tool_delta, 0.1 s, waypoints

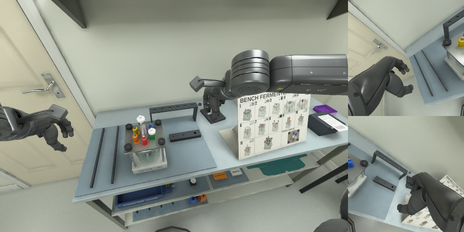R 125 321 364, 0 100 0, -13 0 99, 40, tips 15 9 124, 15 84 125, 6 44 74, -10 40 66, -22 39 59. L -336 349 260, -1 100 0, 30 1 -96, 40, tips 15 -19 124, 24 -74 126, 6 -74 125, -10 -40 66, -21 -39 59. Base. Head -13 41. Camera 1405, 0 68 73, 100 -1 0

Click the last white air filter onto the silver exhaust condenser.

done
